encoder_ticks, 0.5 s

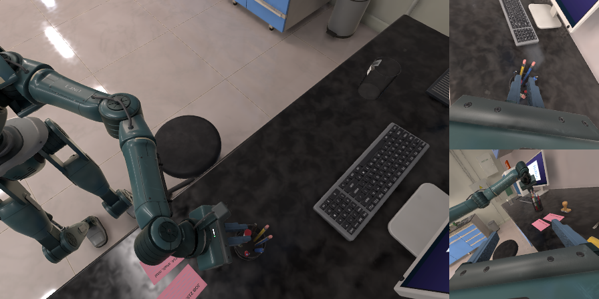R joints 20 40 -17 131 -93 49 -13, 411 -64 235, 36 92 -14, 90 -38 -19, 110. L joints 87 31 -76 52 -145 90 -99, 682 415 195, 34 62 -70, 89 -45 3, 14. Torso joints 361. Camera 731 342 776, -36 27 -89, 65 76 -3
2279,2506,1858,3533,992,2602,1897,110,3032,2398,1183,2643,402,3070,922,14,361

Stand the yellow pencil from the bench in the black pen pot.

2283,2506,1859,3534,990,2604,1903,110,3098,2403,1143,2726,456,3159,957,14,359
